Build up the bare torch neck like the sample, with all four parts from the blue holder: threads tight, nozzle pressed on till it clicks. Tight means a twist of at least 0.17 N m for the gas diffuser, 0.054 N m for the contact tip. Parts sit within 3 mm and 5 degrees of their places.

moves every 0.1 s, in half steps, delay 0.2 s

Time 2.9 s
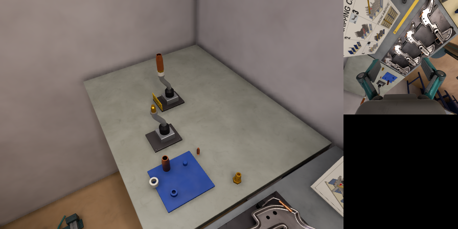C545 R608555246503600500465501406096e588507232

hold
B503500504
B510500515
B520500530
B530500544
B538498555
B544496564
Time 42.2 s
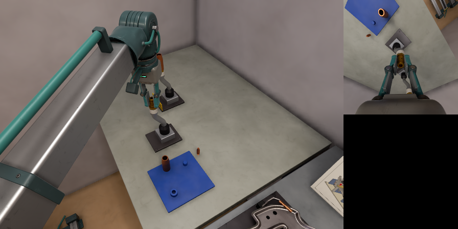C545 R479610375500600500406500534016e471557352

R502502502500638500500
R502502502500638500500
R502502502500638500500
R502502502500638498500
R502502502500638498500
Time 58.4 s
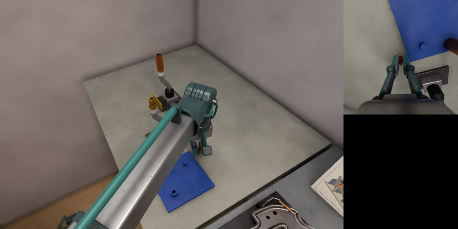C545 R514651358500600500402500482009e502594337

R491398505500420500500
R483386508500396500500
R475382511500384500500
R464384517500380500500
R456388521500378500500
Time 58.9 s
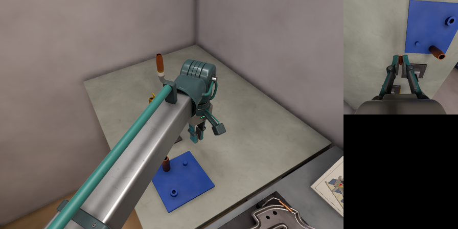C545 R512632359500600500422500438009e500579337

R447396527500378500500
R439402530500378500500
R432408535500378500500
R426416537500378500500
R420428540500382500500
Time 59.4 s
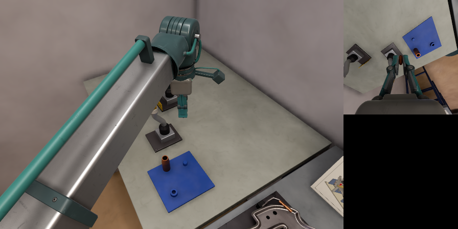C545 R501609365500600500502500400009e491557341

R420442540500388500500
R424460537500402500500
R433478532500420500500
R452496522500450500500
R473508513500476500500
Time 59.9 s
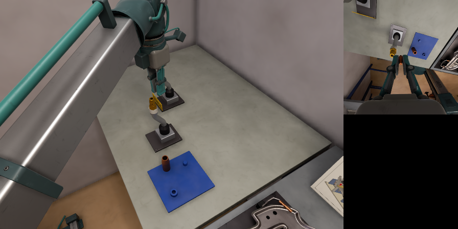C545 R484595373500600500575500434009e476544349

R489512505
hold
R498504500
hold
hold
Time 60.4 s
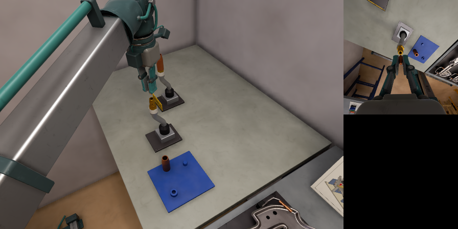C545 R479596375500600500585500447009e471544352

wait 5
R500514502
R502526502
R502532502498500500500
R500526502498508502500
R500516500500546502500
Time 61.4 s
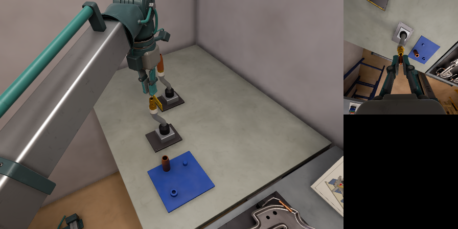C545 R479599375500600500585500447009e471546352

R500506500500590500500
R500502500500622500500
R500502500500634500500
R500502500500638500500
R500502500500638500500
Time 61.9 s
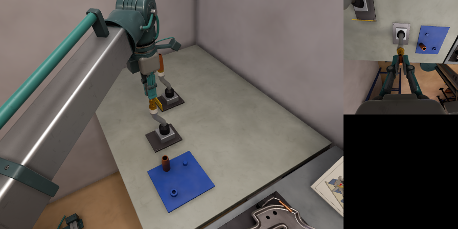C545 R479602375500600500546500411010e471549352

R500502500498638500500
R500502500498638500500
R500502500498638500500
R500502500500638500500
R500502500500638500500
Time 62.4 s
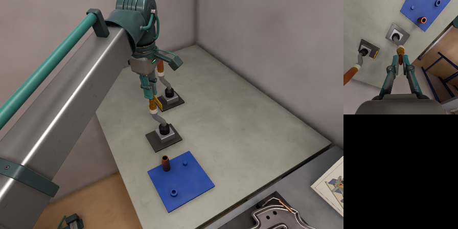C545 R479602376500600500447500415010e471549352

R500502500498638500500
R500502500498638500500
R500502500498638500500
R500502500500638500500
R500502500500638500500
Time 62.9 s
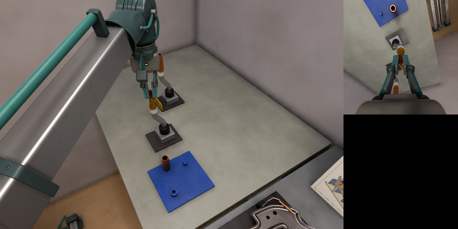C545 R479602376500600500400500503010e471549352

R500502500500638500500
R500502500500638500500
R500500500500638500500
R500500500500638500500
R500500500498638500500
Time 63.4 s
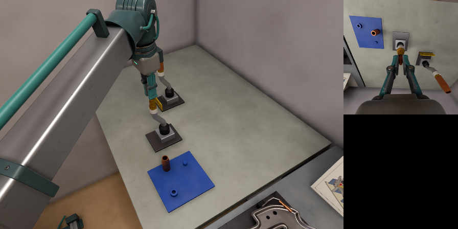C545 R479602376500600500452500588010e471549352

R500500500500640500500
R500500500500638500500
R500500500500638500500
R500500500500638500500
R500500500500638500500
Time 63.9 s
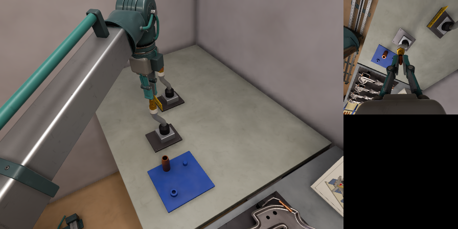C545 R479602375500600500552500585010e471549352

R500500500500638500500
R500500500500630500500
R500500500500592500500
R500500500500548500500
hold
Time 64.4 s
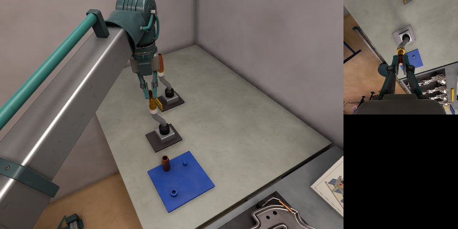C545 R479602375500600500600500501010e471549352

hold
hold
R500500500500454500514
R500500502500408500509
R500500502500374500500
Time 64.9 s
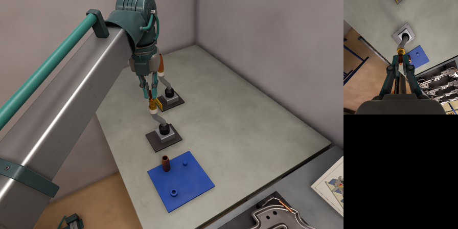C545 R479602375500600500599500490010e471549352

R500500500500364500500
R500500500500362500500
R500500500500362500500
R500500500500362500500
R500500500500362500500
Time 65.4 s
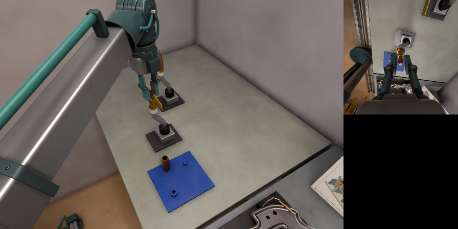C545 R479602376500600500567500574019e471549352

R500500500500362500500
R500500500500362500500
R500500500500362500500
R500500500500362500500
R500500500500362500500
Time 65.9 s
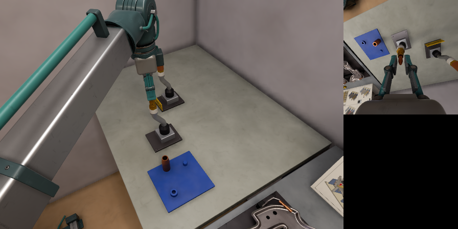C545 R479602376500600500470500595019e471549352

R500500500500362500500
R500500500500362500500
R500500500500362500500
R500500500500362500500
R500500500500362500500
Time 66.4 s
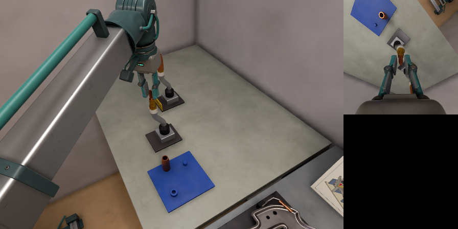C545 R479602376500600500402500522019e471549352

R500500500500362500500
R500500500500362500500
R500500500500362500500
R500500500500362500500
R500500500500362500500
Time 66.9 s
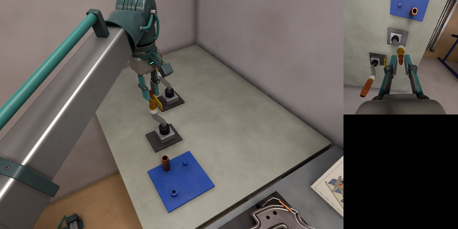C545 R479602376500600500432500427019e471549352

R500500500500362500500
R500500500500362500500
R500500500500362500500
R500500500500362500500
R500500500500376500481
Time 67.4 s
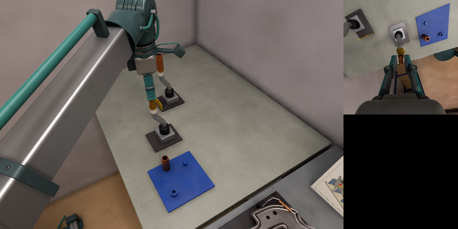C545 R479602376500600500529500404019e471549353

R500500500500454500500
R500500500500542500500
R500500500500608500500
R500500500500632500500
R500500500500638500500
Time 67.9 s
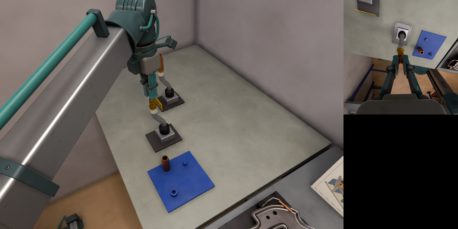C545 R479602376500600500563500422010e471549353

R500500500500638500500
R500500500500638500500
R500500500500638500500
R500500500500638500500
R500500500500638500500
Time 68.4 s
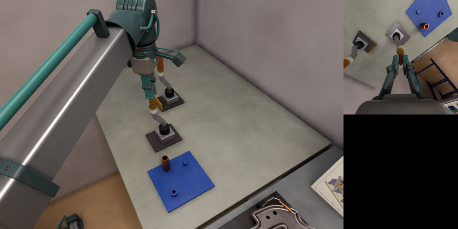C545 R479602375500600500465500406010e471549352

R500500502500638500500
R500500502500638500500
R500500502500638500500
R500500502500638500500
R500500502500638500500
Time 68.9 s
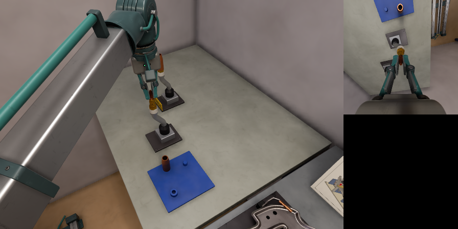C545 R479602375500600500402500482010e471549352

R500500502500638500500
R500500502500638500500
R500500502500638500500
R500500502500638500500
R502500502500638500500
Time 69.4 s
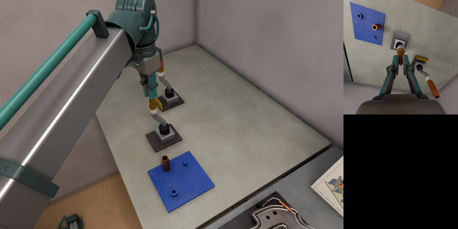C545 R479602375500600500435500576010e471549352

R502500500500638500500
R502500500500638500500
R502500500500638500500
R502500500500638500500
R500500500500638500500
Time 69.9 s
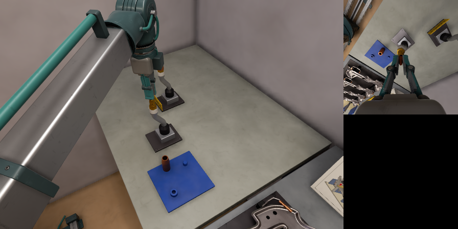C545 R479602376500600500533500594010e471549352

R500500500498640500500
R500500500498640500500
R500500500500630500500
R500500500500592500500
hold
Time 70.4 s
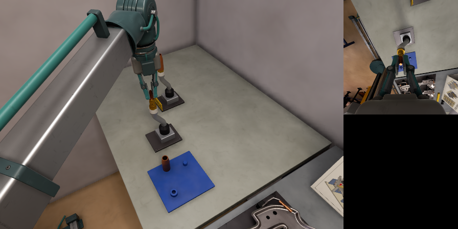C545 R479602376500600500598500519010e471550353

hold
hold
hold
R500500500500454500515
R500500500500408500509
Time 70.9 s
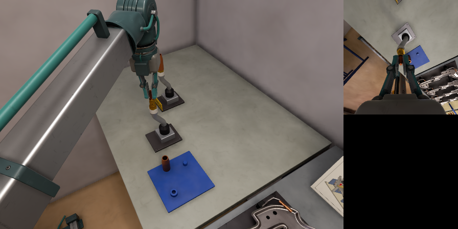C545 R479602376500600500599500489010e471550352

R500500500500374500500
R500500500500364500500
R500500500500362500500
R500500500500362500500
R500500500500362500500
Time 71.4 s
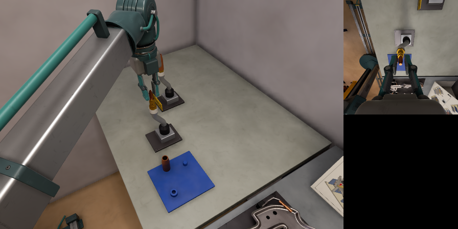C545 R479602376500600500581500559019e471550353

R500500500500362500500
R500500500500362502500
R500498500500362502500
R500500500500362500500
R500500500500362500500
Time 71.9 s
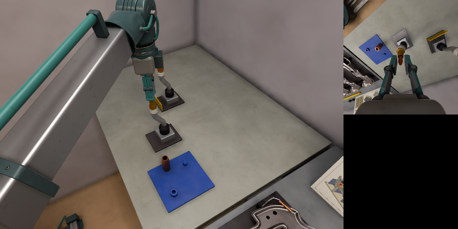C545 R479602376500600500490500600019e471550353

R500500500500362500500
R500500500500362500500
R500500500500362500500
R500500500500362500500
R500500500500362500500
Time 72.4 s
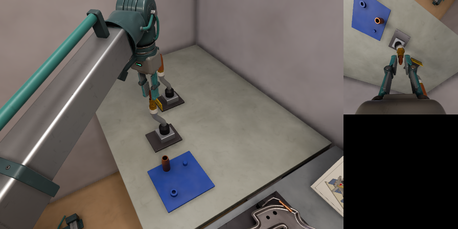C545 R479602376500600500409500542019e471549353

R500500500500362500500
R500500500500362500500
R500500500500362500500
R500500500500362500500
R500500500500362502500
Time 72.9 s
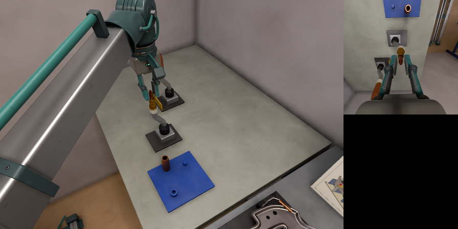C545 R479602376500600500418500443019e471549352

R500500500500362502500
R500500500500362500500
R500500500500362500500
R500500500500362500500
R500500500500362500500
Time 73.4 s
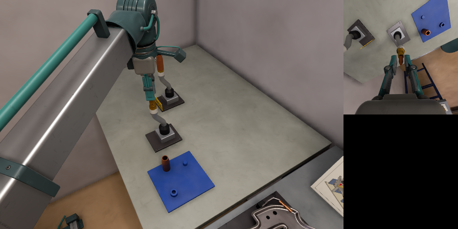C545 R479602376500600500508500400019e471549353

R500500500500378500481
R500500500500454500500
R500500500500542500500
R500500500500608500500
R500500500500632500500
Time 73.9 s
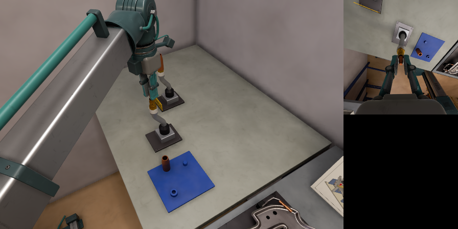C545 R479602376500600499574500433011e471549353

R500500500500638500500
R500500500500638500500
R500500500500638500500
R500500500500638500500
R500500500500638498500
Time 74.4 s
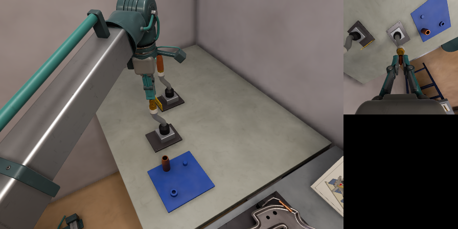C545 R479602376500600500485500401009e471550353

R500500500500638498500
R500500500500638500500
R500500502500638500500
R500500502500638500500
R500500502500638500500
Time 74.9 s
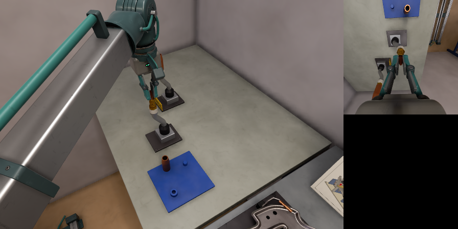C545 R479602375500600500407500463009e471550352

R500500502500638500500
R500500502500638500500
R500500502500638500500
R500500502500638500500
R500500502500638500500
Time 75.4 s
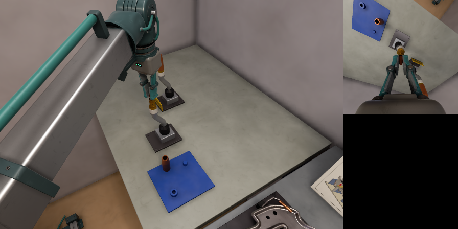C545 R479602375500600500421500561009e471550352

R500500500500638500500
R502500500500638500500
R502500500500638500500
R502500500500638500500
R500500500498638498500
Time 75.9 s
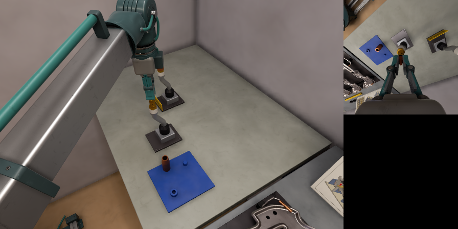C545 R479602376499600500513500599009e471550352

R500500500498638500500
R500500500498638500500
R500500500500638500500
R500500500500632498500
R500500500500592498500
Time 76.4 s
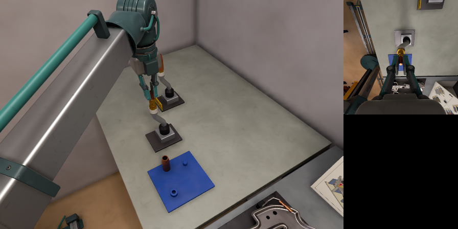C545 R479602376499600500592501539009e471550353

R500500500500548500500
hold
hold
hold
R500500500500454500514
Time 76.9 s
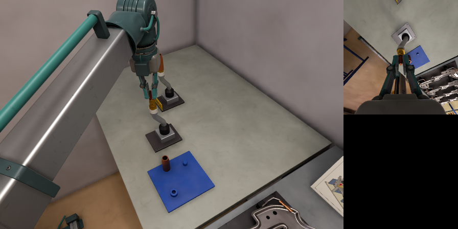C545 R479602376500600500599500488009e471550352

R500500500500406500510
R500500500500374500500
R500500500500364500500
R500500500500362500500
R500500500500362500500
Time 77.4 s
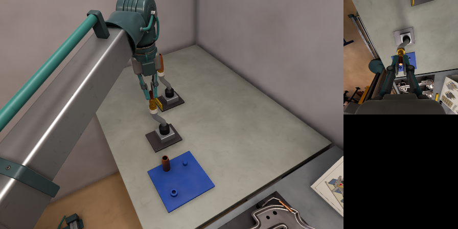C545 R479602376500600500591500540009e471550353

R500500500500362500500
R500500500500362502500
R500500500500362502500
R502500500500362500500
R500500500500362500500
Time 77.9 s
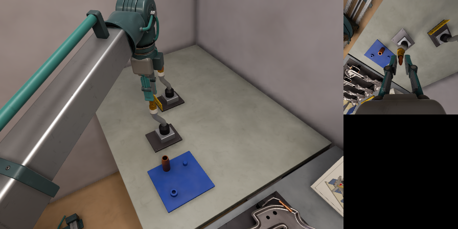C545 R479602376500600500511500599020e471550353

R500500500500362500500
R500500500500362500500
R500500500500362500500
R500500500500362500500
R500500500500362500500
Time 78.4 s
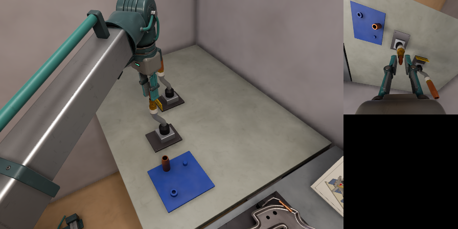C545 R479602376500600500420500560020e471550353

R500500500500362500500
R500500500500362500500
R500500500500362500500
R500500500500362500500
R500500500500362502500
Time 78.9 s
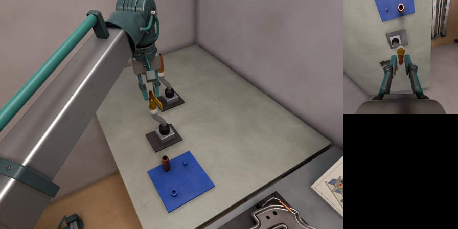C545 R479602376500600500408500461020e471550352

R500500500500362502500
R500500500500362500500
R500500500500362500500
R500500500500362500500
R500500500500362500500
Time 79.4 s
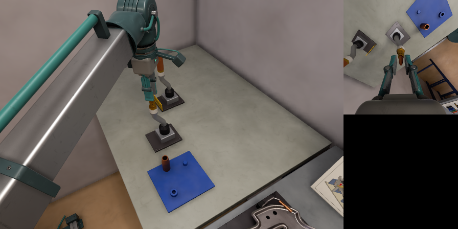C545 R479602376500600500487500401020e471550352

R500500500500362500500
R500500500500376500480
R500500500500454500500
R500500500500542500500
R500500500500608500500
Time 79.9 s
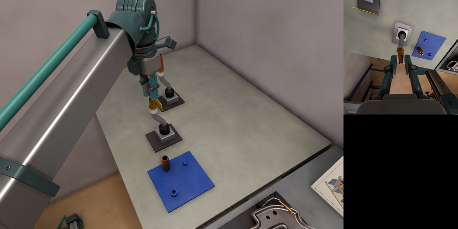C545 R479602376500600499576500435017e471550353

R500500500500632500500
R500500500500638500500
R500500500500638500500
R500500500500638500500
R500500500500638500500
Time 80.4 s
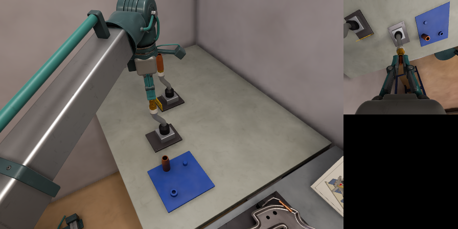C545 R479602376500600500506500400010e471550353

R500500500500638498500
R500500500500638498500
R500500500500638500500
R500500502500638500500
R500500502500638500500
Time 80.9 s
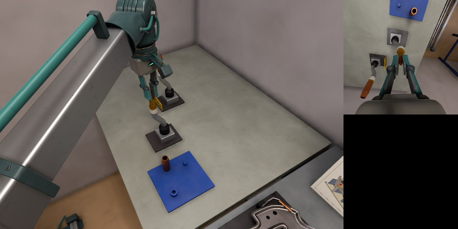C545 R479602375500600500417500444010e471550352

R500500502500638500500
R500500502500638500500
R500500502500638500500
R500500502500638500500
R500500502500638500500
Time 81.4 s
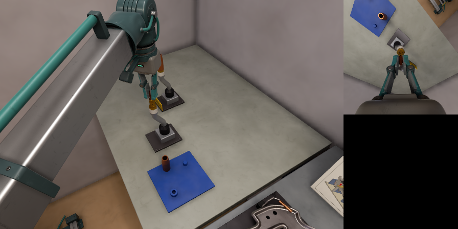C545 R479603375500600500410500543010e471550352

R500500502500638500500
R502500502500638500500
R502500500500638500500
R502500500500638500500
R500500500500638498500
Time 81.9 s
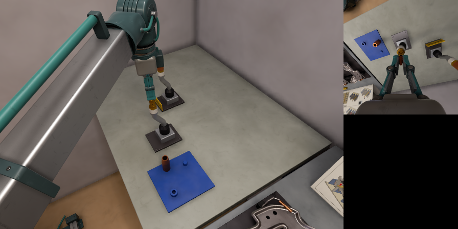C545 R479603376499600500492500600010e471550352

R500500500498638498500
R500500500498640500500
R502500500500640500500
R502500500500638500500
R500500500500630500500
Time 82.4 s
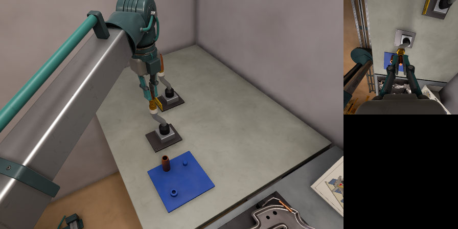C545 R479603376500600500582500557010e471550353

R500500500500592500500
hold
hold
hold
hold
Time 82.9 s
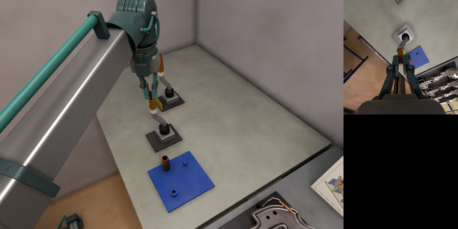C545 R479603376500600500599500489010e471550352

R500500500500458500515
R500500500500416500509
R500500500500384500500
R500500500500374500500
R500500500500372500500
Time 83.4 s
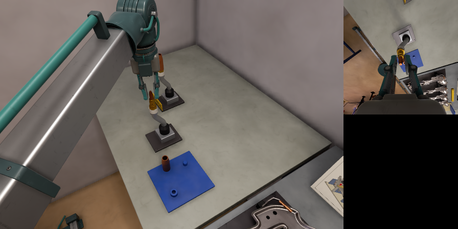C545 R479603376500600500598500518024e471550352

R500500500500372500500
R500500500500374500500
R500500500500374500500
R500500500500374500500
R500500500500372500500
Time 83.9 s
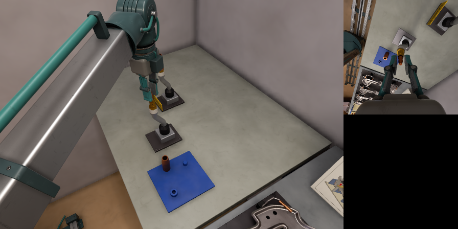C545 R479603376500600500541500591019e471550353

R500500500500372500500
R500500500500372502500
R500498500500372502500
R500500500500374500500
R500500500500374500500
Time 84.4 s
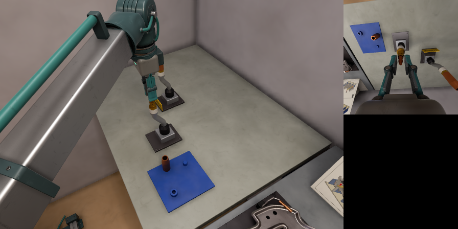C545 R479603376500600500449500586019e471550352

R500500500500374500500
R500500500500372500500
R500500500500372500500
R500500500500372500500
R500500500500372500500
